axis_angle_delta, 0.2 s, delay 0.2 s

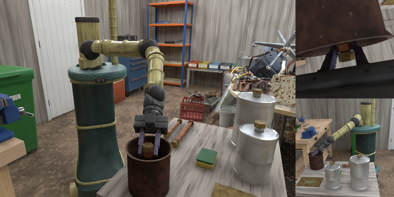R 783 132 149, 74 -34 -58, 43 90 1, 36. Camera 1297 -22 500, -91 27 -31, 29 96 0

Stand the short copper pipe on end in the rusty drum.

position: 0.0 0.0 0.0; rotation: 0.84 -0.54 -0.01 0.1; gripper: 5.3
